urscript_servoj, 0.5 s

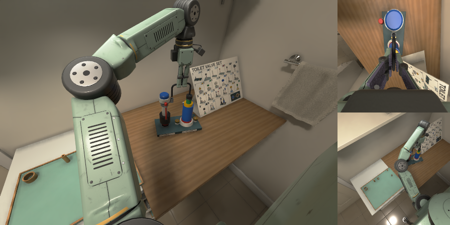R joints 1 119 82 70 64 107 33, 646 -366 1074, 0 0 -100, 94 -34 0, 6. Torso joints 603. Base. Camera 228 -44 1342, 65 -40 -64, -52 -85 0
servoj([0.0196, 2.0808, 1.4244, 1.2162, 1.1242, 1.8592, 0.5744])
rq_move(241)
set_torso([0.603])
set_base([0.000, 0.000, 0.0000])

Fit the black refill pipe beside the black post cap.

servoj([0.0117, 2.0698, 1.4283, 1.2385, 1.1285, 1.8446, 0.5655])
rq_move(242)
set_base([0.000, 0.000, 0.0001])
